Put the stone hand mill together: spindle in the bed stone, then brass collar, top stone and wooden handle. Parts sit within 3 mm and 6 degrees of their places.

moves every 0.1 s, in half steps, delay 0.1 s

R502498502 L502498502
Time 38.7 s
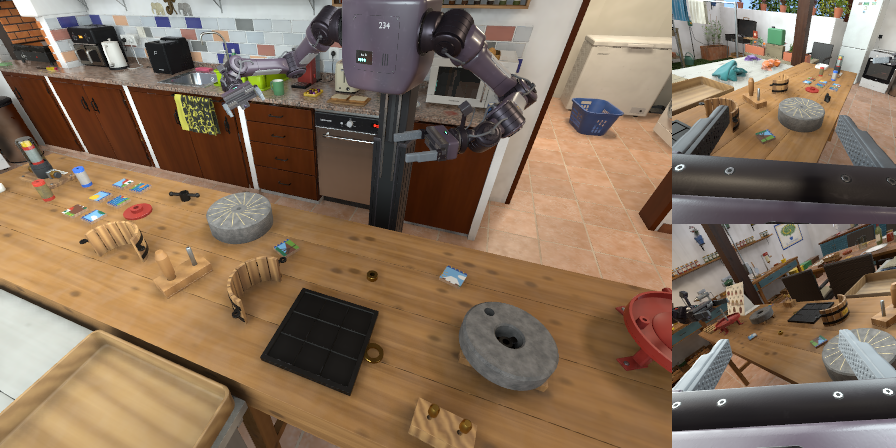C539 R421584515544507411414532460110e450575628 L538586437401507490490499599110e644578512

B502504504
B508514515
B516528529
B522539540
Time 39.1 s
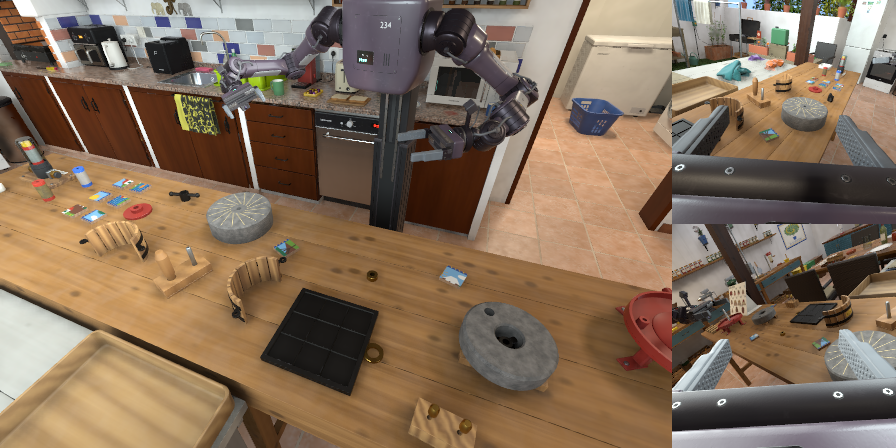C539 R426584506548506413416533456110e450575617 L545585433401507485485499599110e649578510

B525546547
B526549549
B524546546
B520537538
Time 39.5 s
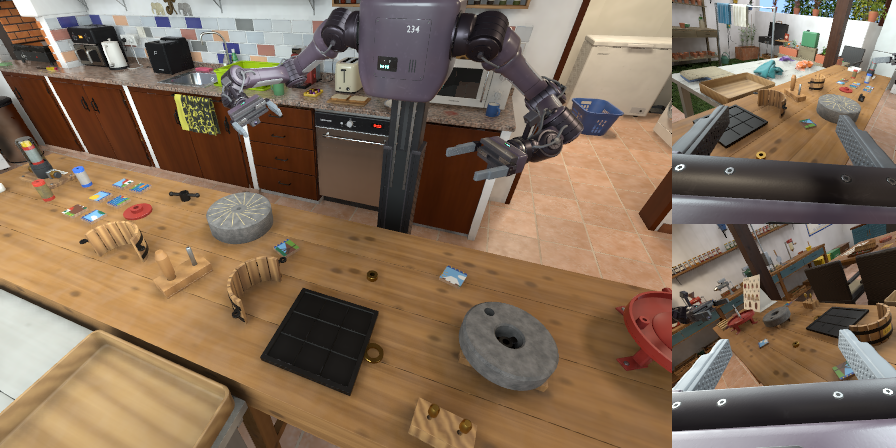C539 R452584461562508422424533443110e455575582 L581587408405507470470498595110e667578505

B514524527
B506511513
B505506508
B512512516
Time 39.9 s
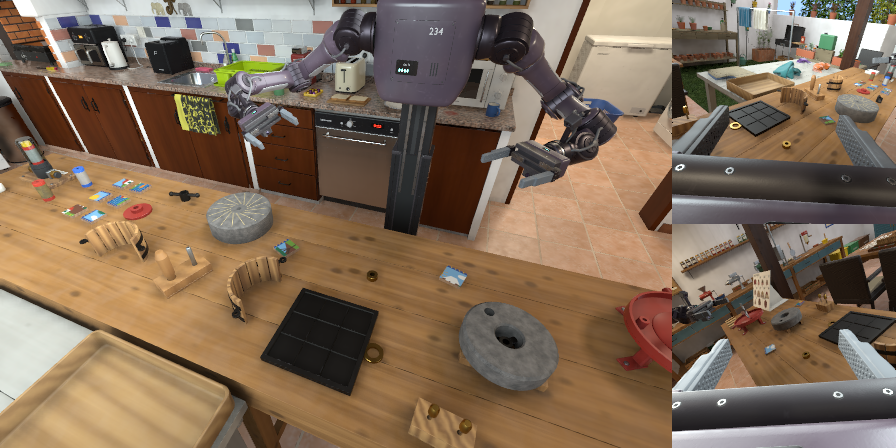C539 R458583454565507424427532440110e458575570 L589586406406507466466499594110e674578505

B524524531
B533534543
B537540549
B538542550
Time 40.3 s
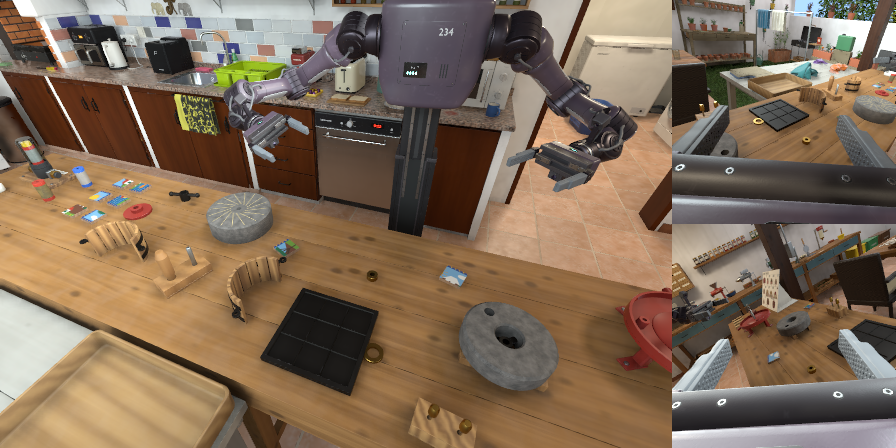C539 R476583424573507433434532432110e462575540 L613587392411507455455498589110e685578500

B535538546
B528530537
B517519525
B507508511
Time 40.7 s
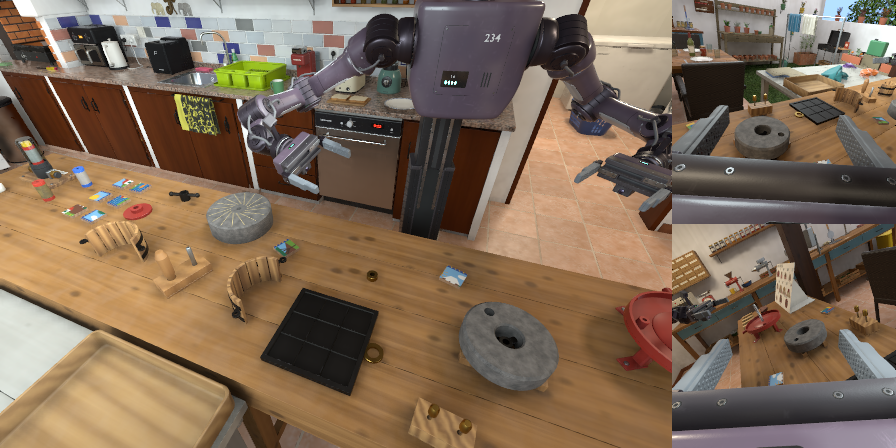C539 R500583397581507442443532425110e471575512 L639587382417507445445498583110e696578499

hold
hold
hold
hold
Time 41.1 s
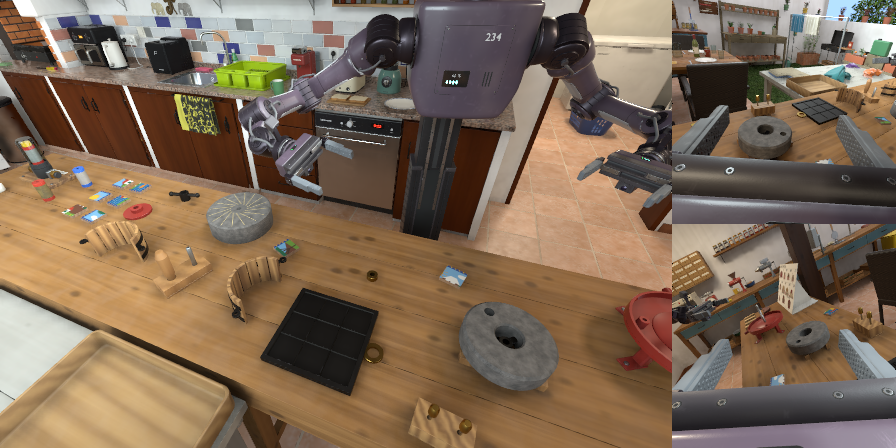C539 R497584399581507442443532425110e471575511 L637586384417507445445499583110e696578499

hold
hold
hold
hold
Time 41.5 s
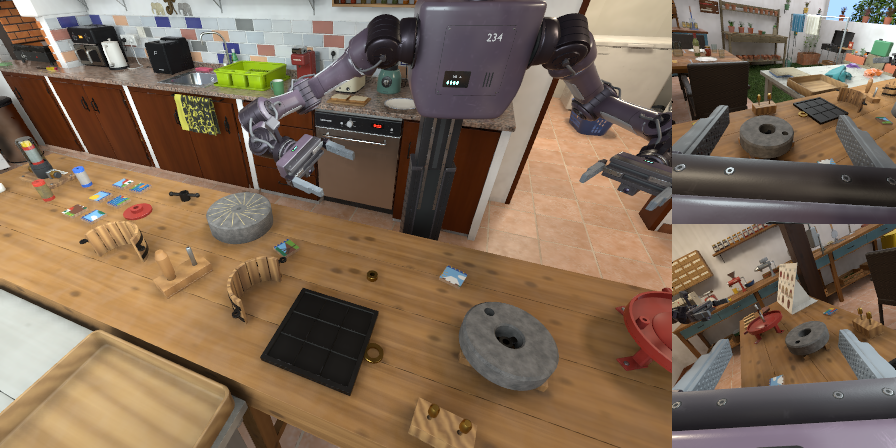C539 R498583397581507442443532425110e471575511 L638587382417507445445498583110e697578498

hold
R478510499504512502460 L491516482506492496460
R458522496510526506460 L484534461514482491460
R448526496512532506460 L478542451518476489460
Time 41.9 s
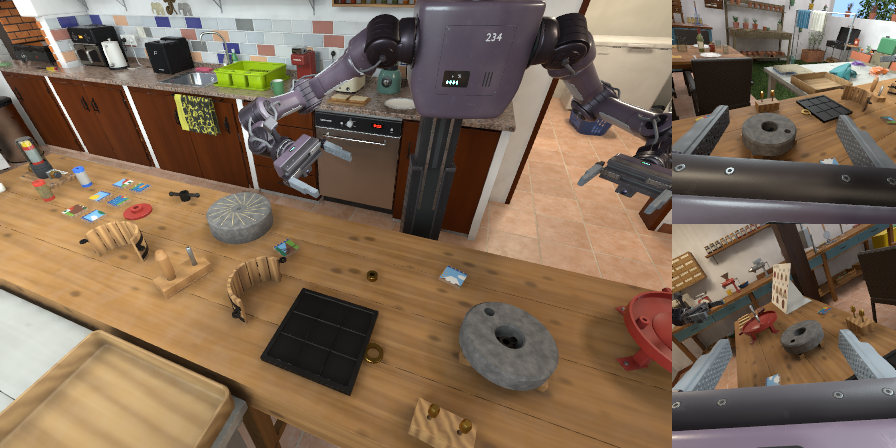C539 R492587397573512433433534434097e473576513 L635591377422514439438496578097e696580496

R444526498514532505460 L476548447518474489460
R442528498514532507460 L476550445518474489460
R442528496512534508464 L478550445519472487460
R442528498512534506500 L478550445519472487460
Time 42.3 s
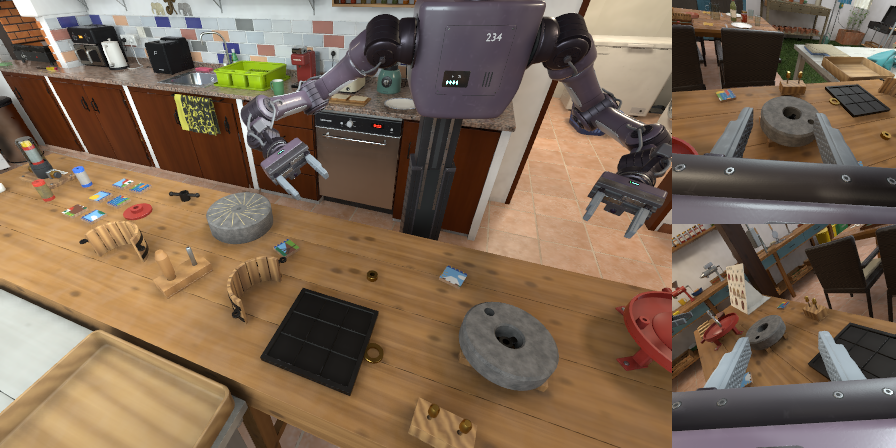C539 R479593396553523418418537457047e478579519 L629602364438530428423492563040e695585488

R442526500514534507500 L478550447520472489460
R442526500514532507500 L478550447520474489467e466538445
R442528500512532506500 L478550447519474487500e458540442
R442528500512534506500 L478550449519472487500
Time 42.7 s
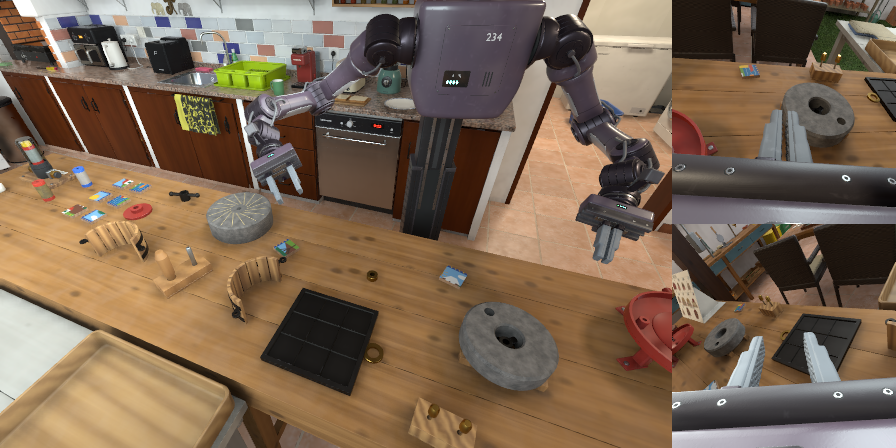C539 R467599396533532411409536479040e482580522 L625612353454544423412491548000e688593476

R442528500514534507500 L478550449520472489500
R442526502514534507500 L478548449520474489500
R442526502512534508500 L478548449519474487500
R444526502512532508500 L480548451517474487500
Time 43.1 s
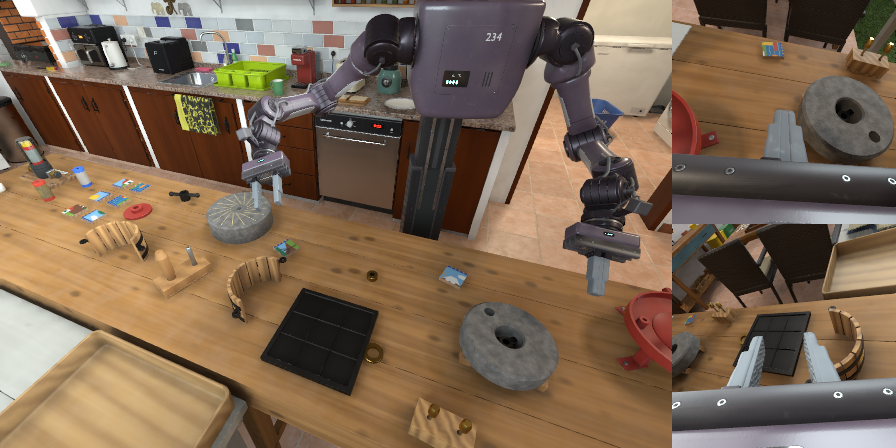C539 R454605396508543410405532507040e485582524 L619624341474559423404494527000e677599462

R444526504514532505500e506512492 L480548455518474489500
R442526506514534505500 L480542459518476489500
R442526504512534508500 L483534465516480489500
R444526506512534508500 L491518480508488494500
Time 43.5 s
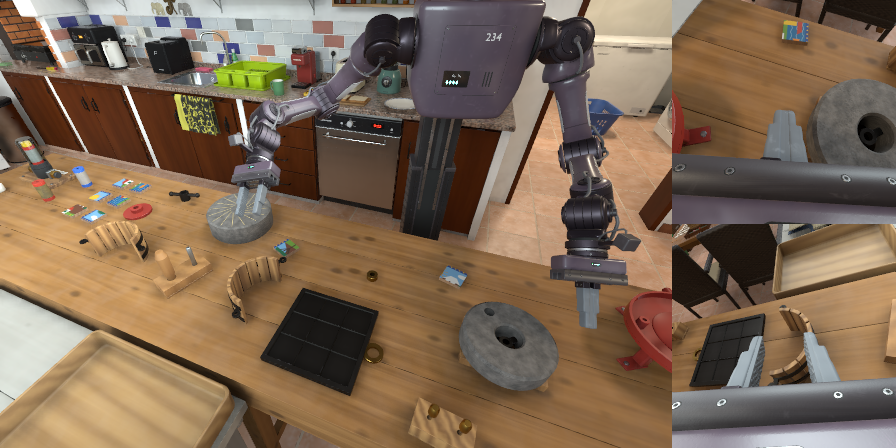C539 R441612396484552416409526533040e486584522 L615633332493570429400500509000e666600448

R444524508512534508500 L500506496
R444522508514532507500
R444522508514532507500
R444524506512534508500
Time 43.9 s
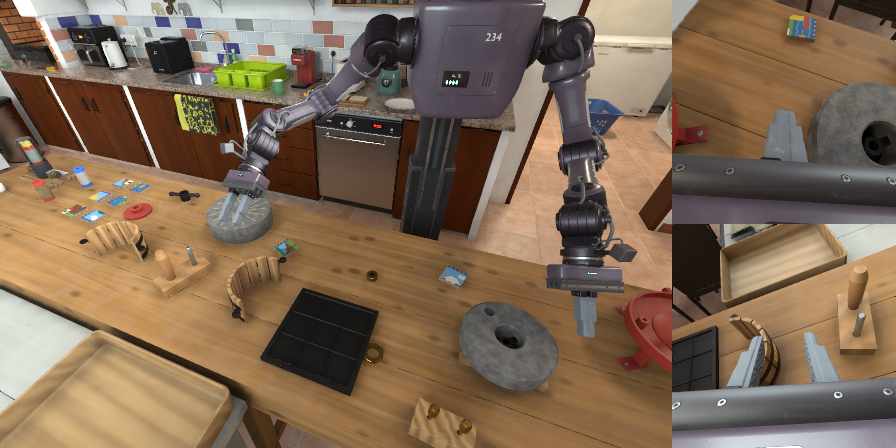C539 R426618397458559431421515560040e484585518 L615634331495570429400500508000e665599447

R444526506512534508500
R444524508514532505500
R446522510514532505500
R448522510512532508500
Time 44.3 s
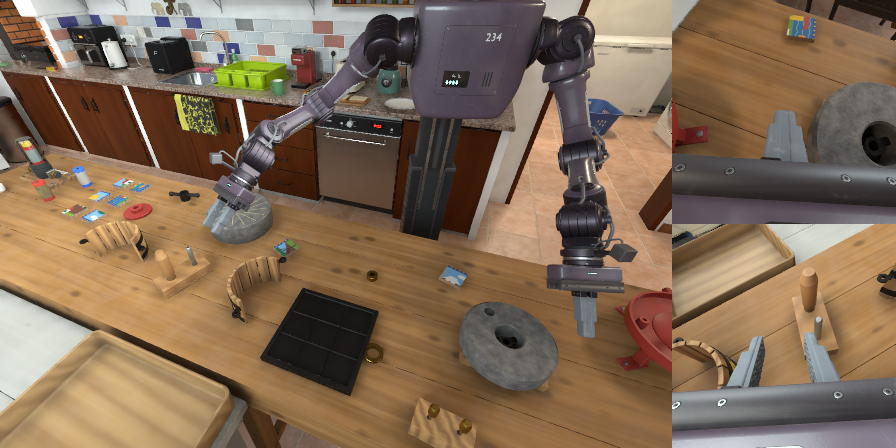C539 R415623399443563447436506577040e480585511 L614634331495571429400500508000e665599447

R454518510510528508500e480500461
R474510507506518504500e489502472
hold
hold
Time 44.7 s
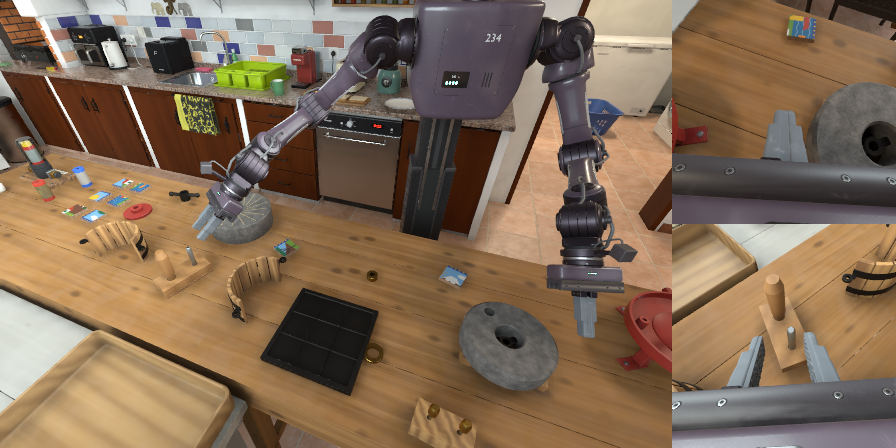C539 R408627400434563459448500585040e477585506 L614634331495571429400500508000e665600447

hold
R502496502 L502498502
hold
L504498502
hold
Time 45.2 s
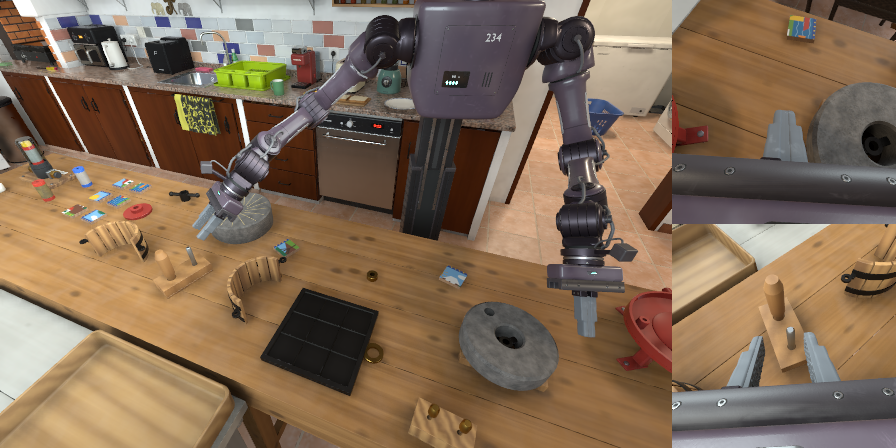C539 R408626400434563459447500585040e477585506 L614634331495570429400500508000e665600447

hold
hold
R486520499
R470542491
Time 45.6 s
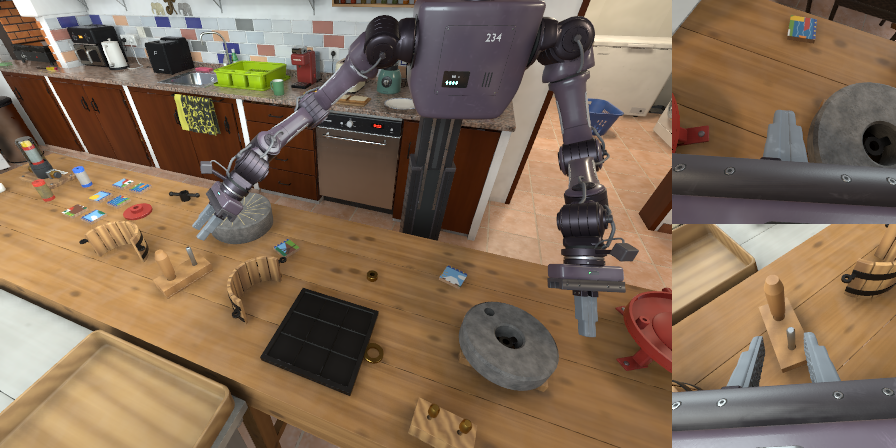C539 R406630399434563459447500585040e477585505 L615634331495570429400500508000e666600447

R461552488
R461554486
R469544487
R482528491
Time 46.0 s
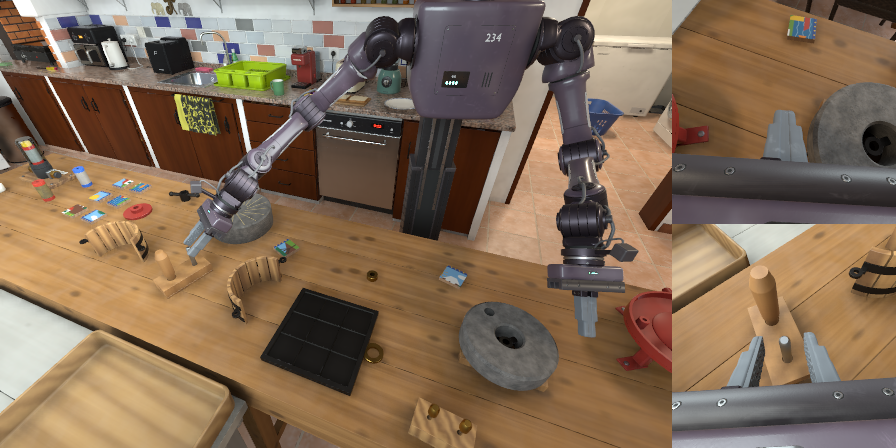C539 R399640396434563459447500585040e474585498 L615634331495571429400500508000e665600447

R492512496
hold
hold
hold
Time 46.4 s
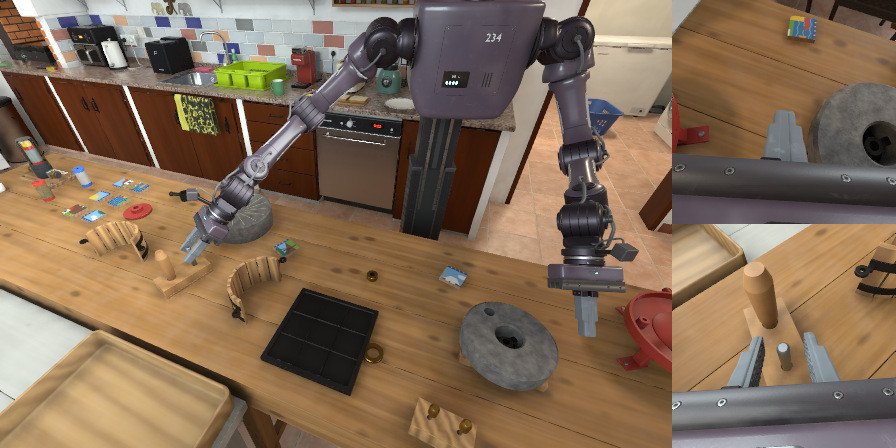C539 R397642395434563459447500585040e474585496 L615634331495570429400500508000e666600447

R502498502502500500500
hold
R504496502500500500460
hold
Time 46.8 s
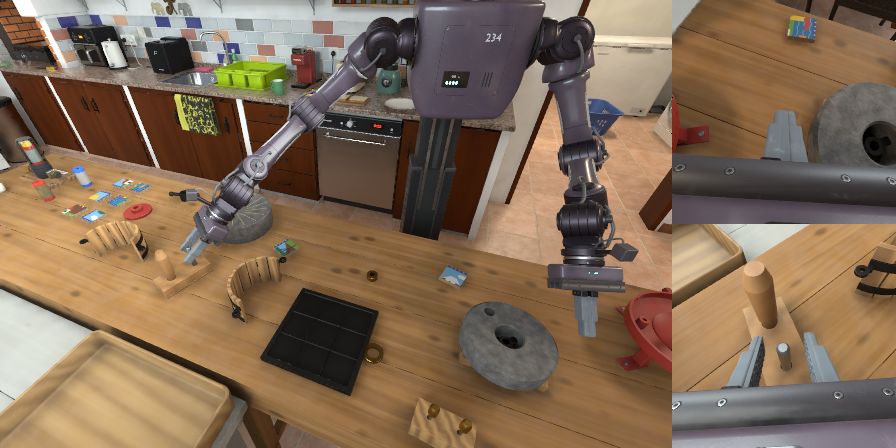C539 R397642395434564460447500585040e474585496 L615634331495571429400500508000e666600447

hold
hold
hold
hold
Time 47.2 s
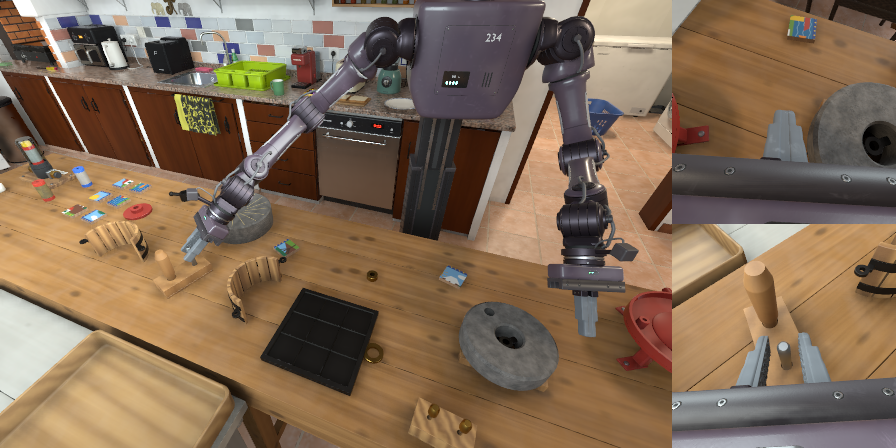C539 R397642395434564460447500585014e474585496 L615634331495570429400500508000e666600447

hold
hold
R502488502
R502472502e502500502
R502456504e500498506
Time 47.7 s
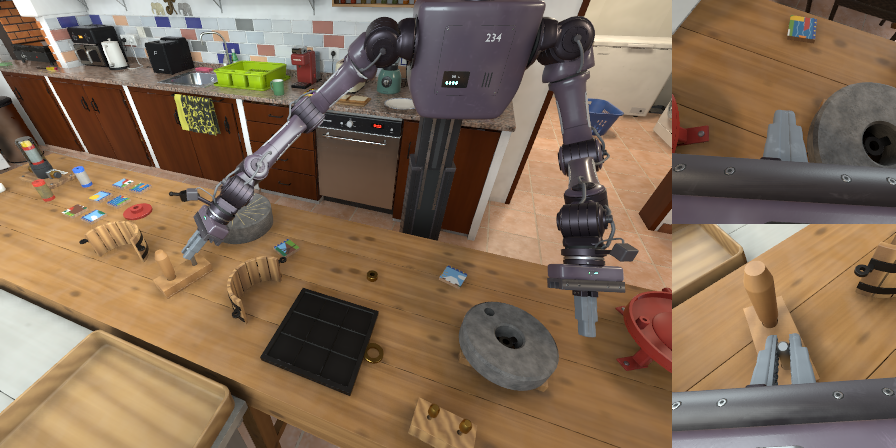C539 R397639395434564459447500585011e474585496 L615634331495570429400500508000e666599447

R504452508e498496508
R509448522500502500500e501496522
R516442543500504500500e508498542
R523440563500506500500e518500555
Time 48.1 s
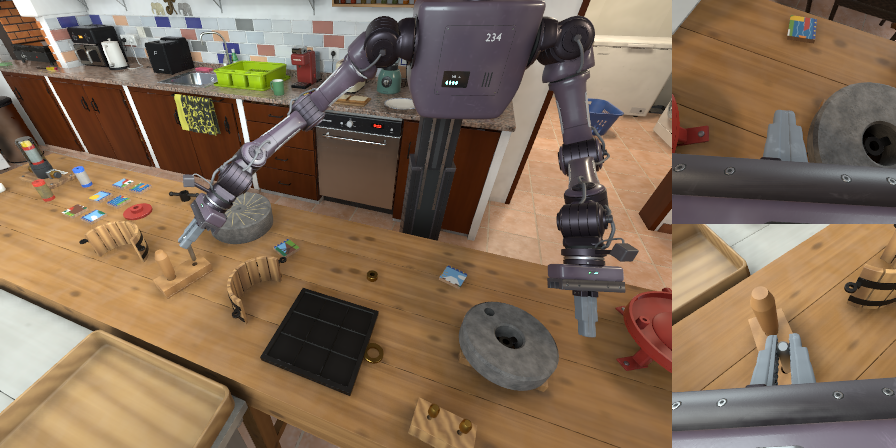C539 R399628400434564460448500586011e475584503 L615634331495571429400500508000e666600447

R527442575500510502500e526504559
R531452583500510502500
R534468589500510500500
R534482595500512500500
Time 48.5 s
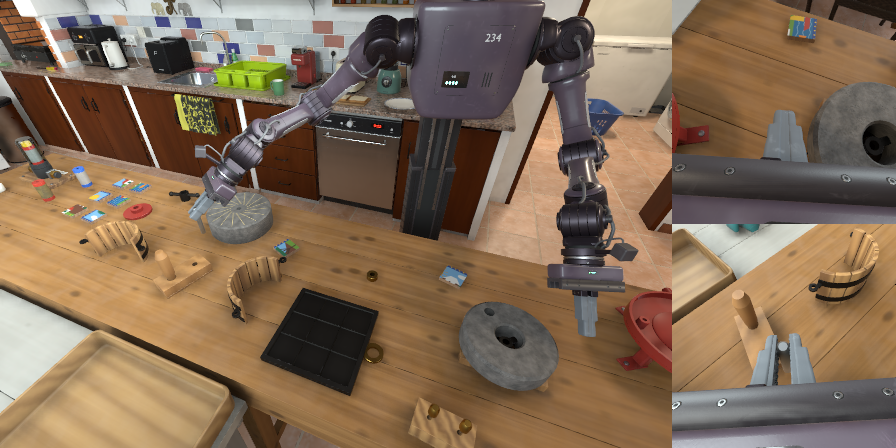C539 R404619415431563464453500588011e483585517 L615634331495570429400500508000e666600447

R534496597500512500500
R532504595500510500500e557492566
R534510595500510500500e561488564
R532512585500510500500
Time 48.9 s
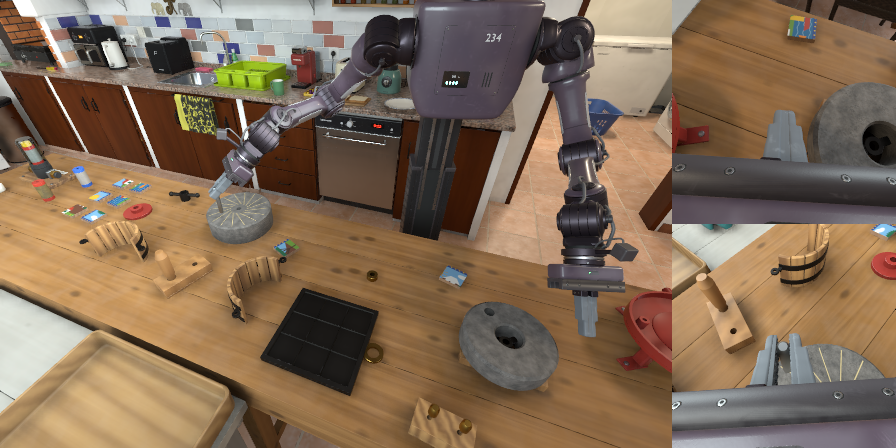C539 R411619436429563470461500592011e496583533 L615634331495570429400500508000e665600447

R525512567500508500500
R516508543500506500500
R507502520
hold
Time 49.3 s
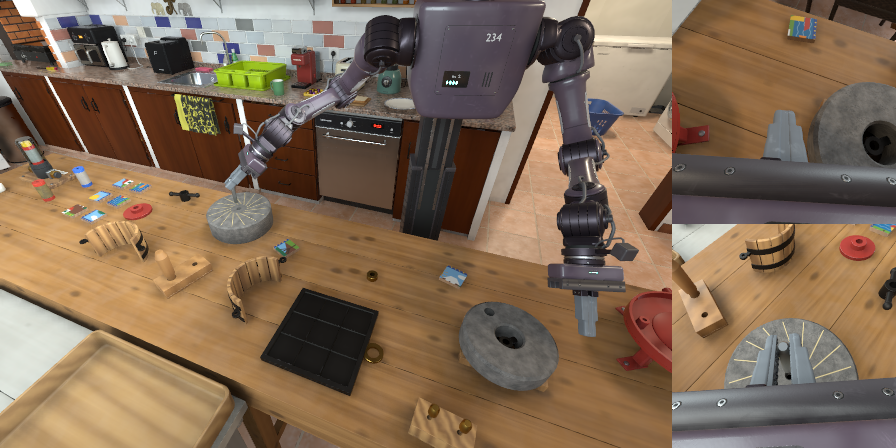C539 R416621448427564474466500594011e502580540 L615634331495570429400500508000e665600447

hold
hold
hold
hold
R504496504
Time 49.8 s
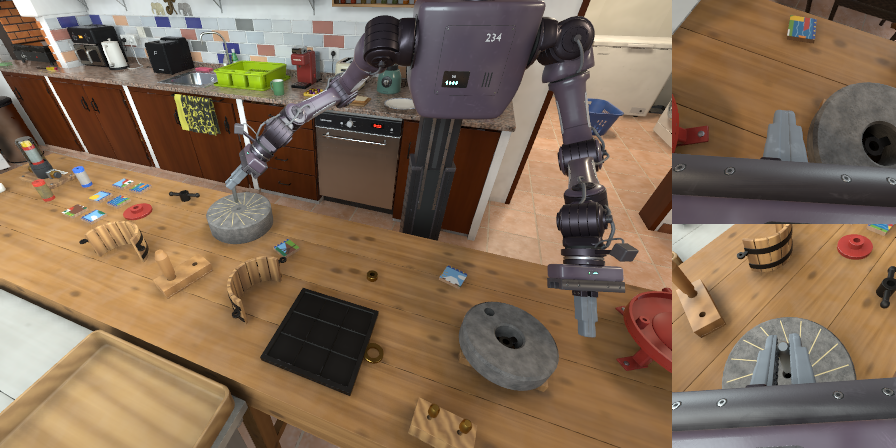C539 R416621448427564474466500594011e502580540 L615634331495570429400500508000e665600447

hold
R504498502
hold
hold
R502512502
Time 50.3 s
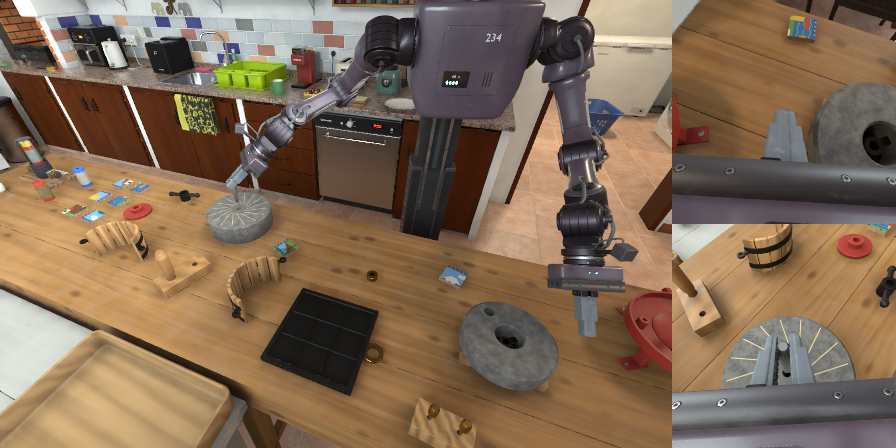C539 R416621448427564474466500594011e502579540 L615634331495570429400500508000e665600447

R502526500
R502526500
R504520502
R504518502
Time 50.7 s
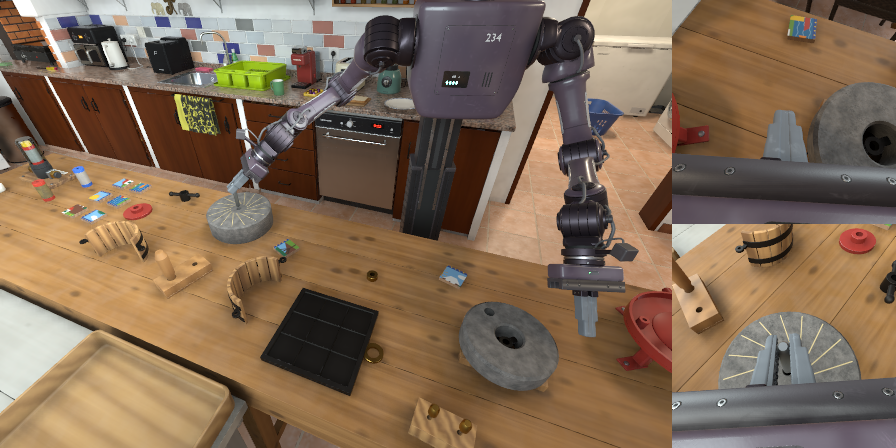C539 R416627448427564474466500594011e501578540 L615634331495570429400500508000e665600447

R502518502
R502522502
R502528502
R502522502
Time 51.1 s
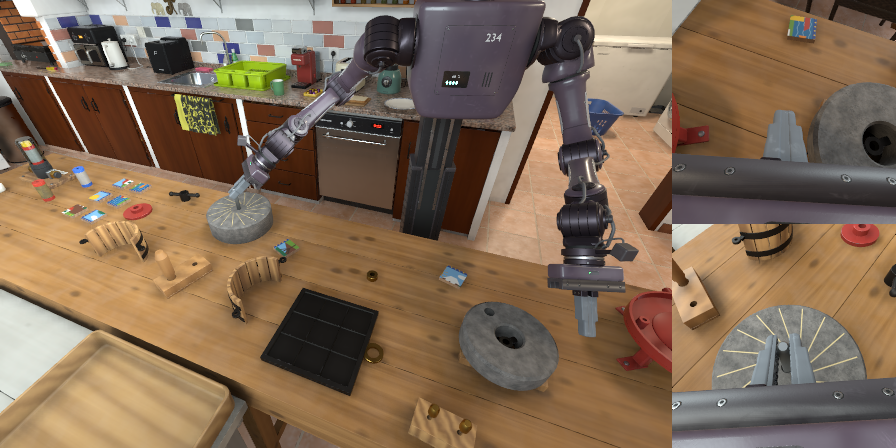C539 R416631448427564474466500594011e499578540 L615634331495570429400500508000e665600447

R502514502
R504506502
hold
hold
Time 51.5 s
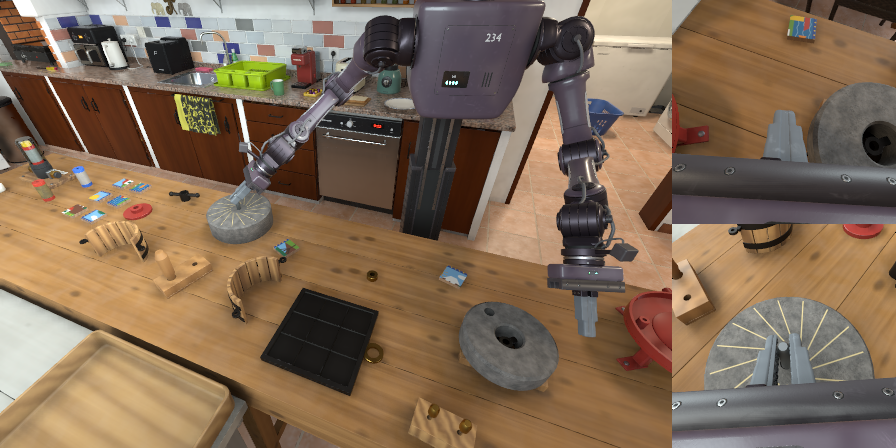C539 R416635448427563474466500594011e499578539 L615634331495570429400500508000e665600447

R502498502500500500540
R502498502500500500540
R502498502500500500540
R502498502500500500539
hold
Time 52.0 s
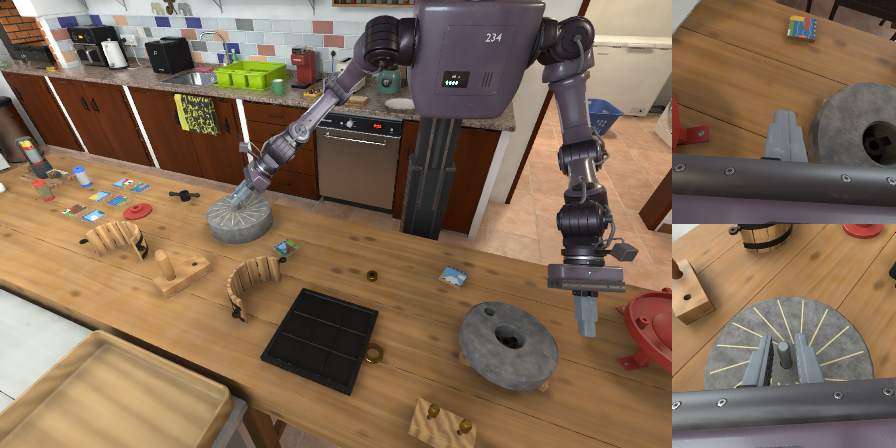C539 R416635448427564474466500594036e499578539 L615634331495570429400500508000e665600447

hold
hold
hold
R510488504e510502504
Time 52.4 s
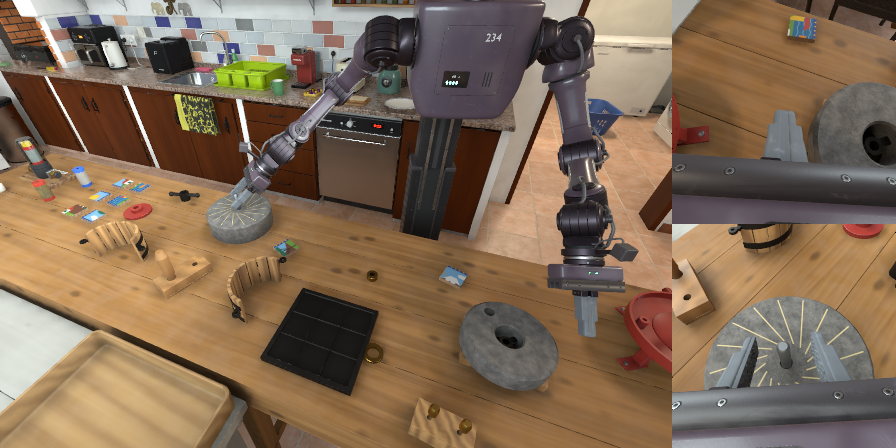C539 R416635448427564474466500594054e499578539 L615634331495570429400500508000e665600447

R522468509e536512509
R537452515e553514514
R549444514500498500500e563516513
R558454502500490500500e568520507
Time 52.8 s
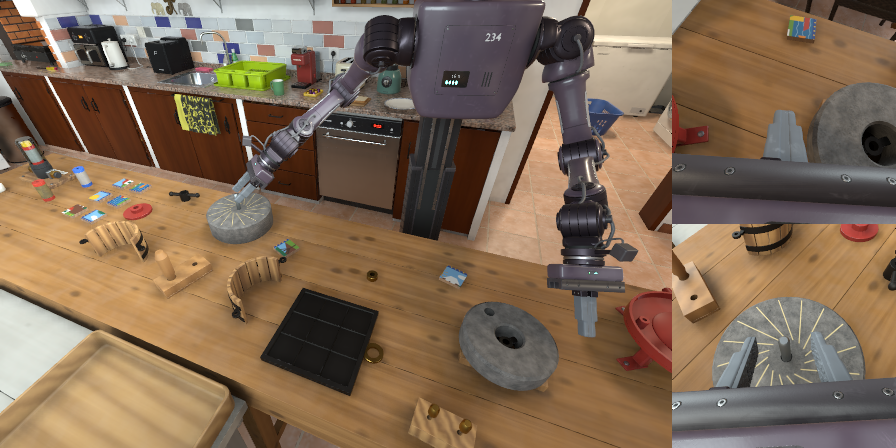C539 R422627450428564474466500594054e510580542 L615634331495570429400500508000e665599447

R567476479500476500500e564518503
R571496463502468500500e552512502
R570510457502464500500e542510498
R568516455500464500500e524502503
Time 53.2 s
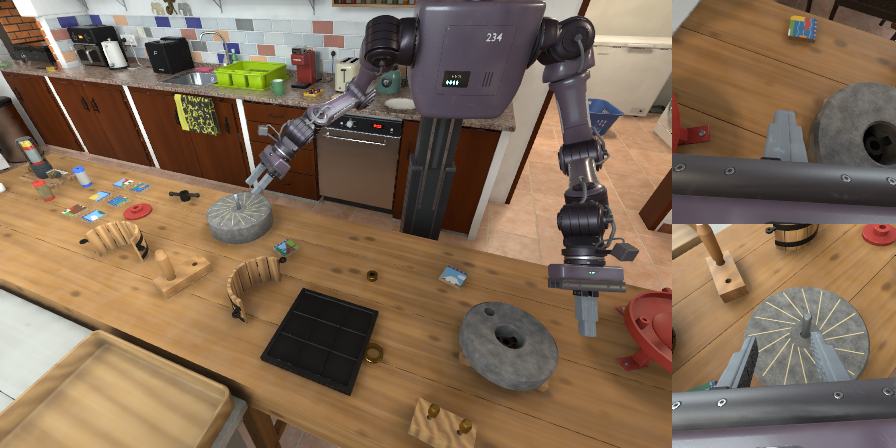C539 R436623444434564461449499586054e522583542 L615634331495571429400500508000e665599447

R570518455500464500500e504492508
R570516457502462498500e494488510
R568516459502462498500
R570518457500464498500
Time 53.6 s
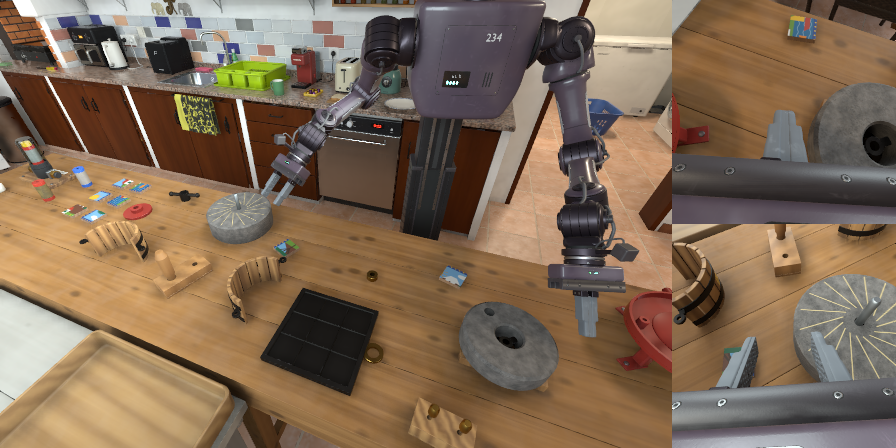C539 R451627434447565445427498568054e522581544 L615634331495570429400500508000e665599447

R570518457500464500500
R570516457502462500500
R570516459502462498500
R570516459502464498500
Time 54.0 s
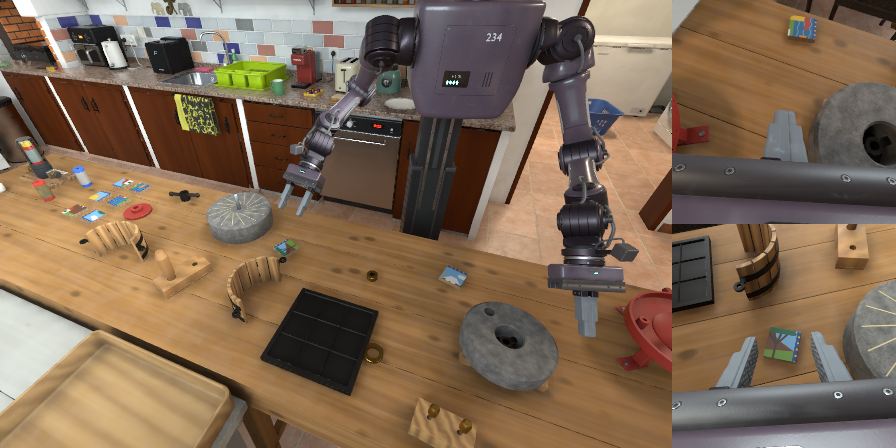C539 R467631425465566433411498545054e516580544 L615634331495571429400500508000e665599447

R570516459500464500500e469510485
R572518461500462500500e469512481
R572516461502462498500e463514475
R570516461502464498500e455512470
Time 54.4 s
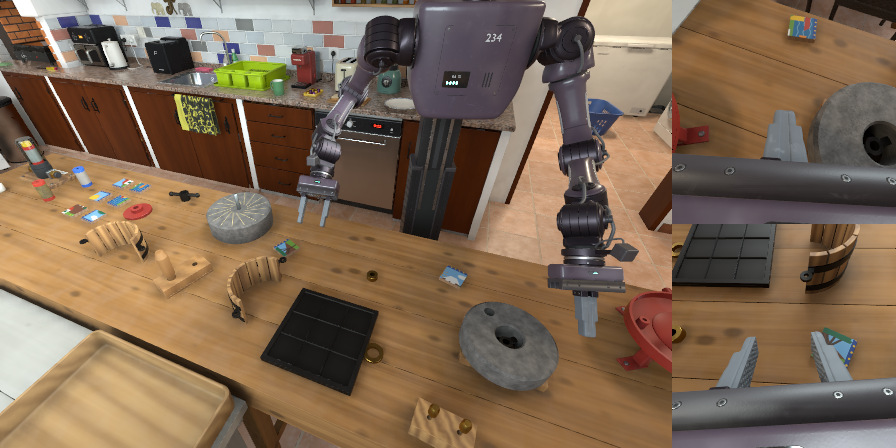C539 R483635415485567427402498518054e509582540 L615634331495570429400500508000e665599447

R570516461502464500500e441506466
R571516463502464500500
R571516465502464498500
R573516463502462498500
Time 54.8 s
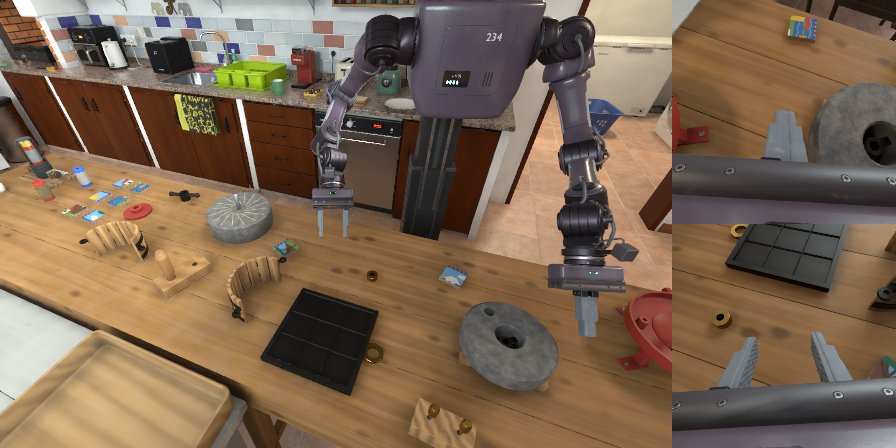C539 R500640405509568427401499487054e498584532 L615634331495570429400500508000e665599447

R573516463500462498500
R569514465500464500500
R565514469502466500500e475524439
R547510478502476500500
